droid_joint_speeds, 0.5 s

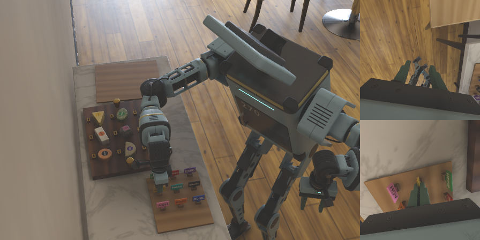R joints 105 19 -84 77 -100 91 89, 571 -95 50, 0 -1 -100, -53 -85 1, 3. L joints -27 92 67 132 102 -101 -98, 328 392 182, 0 0 -100, 59 -80 0, 48. Torso joints 427. Base. Camera 1306 750 1441, -52 -52 -68, -72 70 1

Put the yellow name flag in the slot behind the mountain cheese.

[0.18, 0.43, 0.11, 0.28, 0.18, 0.20, 0.35, 1.00, 0.00, 0.00, 0.00, 0.00, 0.00, 0.00, 0.00, 0.56, -0.001, 0.000, 0.000, 0.000]
